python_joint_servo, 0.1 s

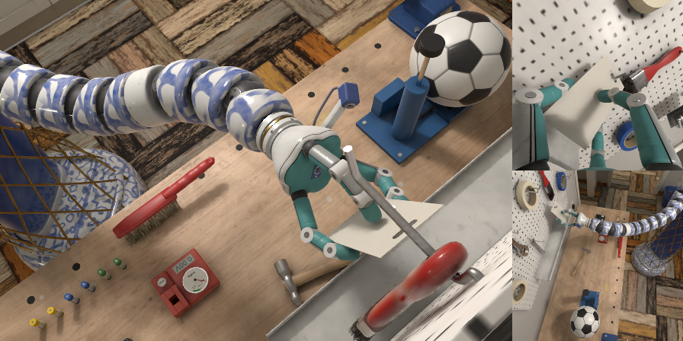R joints -23 23 18 12 -65 -14 124, 1057 -440 578, 66 -70 26, -73 -52 45, 47, tips 0 -45 146, 8 4 142, -35 20 146. Torso joints 639. Camera 1002 -622 1055, -14 43 -89, 99 12 -9
arm.servo_j([-0.393, 0.408, 0.319, 0.205, -1.127, -0.236, 2.161])
arm.gripper.move(0.047)
arm.move_thumb(0.000, -0.045, 0.146)
arm.move_index(0.008, 0.004, 0.142)
arm.move_middle(-0.035, 0.020, 0.146)
torso.move(0.639)

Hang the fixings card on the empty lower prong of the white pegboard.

arm.servo_j([-0.318, 0.404, 0.271, 0.201, -1.298, -0.225, 2.299])
arm.gripper.move(0.032)
arm.move_thumb(0.000, -0.037, 0.145)
arm.move_index(0.008, 0.005, 0.141)
arm.move_middle(-0.026, 0.009, 0.143)
